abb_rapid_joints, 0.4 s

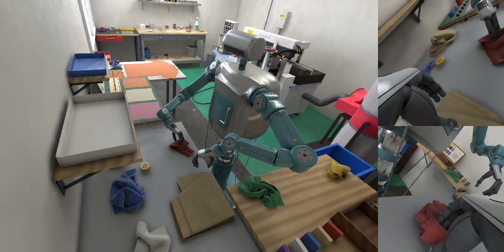R joints 39 27 -52 80 93 -76 -84, 381 -72 26, -10 23 -97, -37 89 24, 41, tips 15 19 124, 21 75 125, 4 76 125. L joints 8 73 -24 136 47 -54 27, 365 265 143, 0 0 -100, -88 48 0, 45, tips 15 -17 124, 21 -77 126, 4 -77 125. Torso joints 357. Base. Camera 722 805 860, -34 -73 -59, -92 37 7
T_ROB_R: MoveAbsJ [38.9,26.8,-51.6,79.6,93.2,-75.5,-84.3], vmax, fine, tool0;
T_ROB_R: g_MoveTo 41.3;
T_ROB_R: Set_thumb [15.1,19.3,124.2];
T_ROB_R: Set_index [21.3,75.2,125.0];
T_ROB_R: Set_middle [4.0,75.9,124.9];
T_ROB_L: MoveAbsJ [8.1,73.1,-24.1,135.9,47.3,-54.3,26.9], vmax, fine, tool0;
T_ROB_L: g_MoveTo 45.2;
T_ROB_L: Set_thumb [15.2,-16.9,124.5];
T_ROB_L: Set_index [21.4,-77.3,125.8];
T_ROB_L: Set_middle [4.2,-76.7,125.2];
Set_torso [356.9];
Set_base [0.0,0.0,0.0];

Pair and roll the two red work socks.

T_ROB_R: MoveAbsJ [39.7,26.9,-53.5,83.3,89.1,-74.4,-79.4], vmax, fine, tool0;
T_ROB_R: g_MoveTo 30.6;
T_ROB_R: Set_thumb [15.2,23.5,124.2];
T_ROB_R: Set_index [21.4,69.3,125.0];
T_ROB_R: Set_middle [4.0,69.7,124.8];
T_ROB_L: MoveAbsJ [8.2,73.0,-24.1,135.9,47.3,-54.4,26.9], vmax, fine, tool0;
T_ROB_L: g_MoveTo 45.0;
T_ROB_L: Set_thumb [15.4,-16.2,124.6];
T_ROB_L: Set_index [21.4,-77.2,125.9];
T_ROB_L: Set_middle [3.7,-77.4,125.5];
Set_base [0.0,-0.1,0.0];
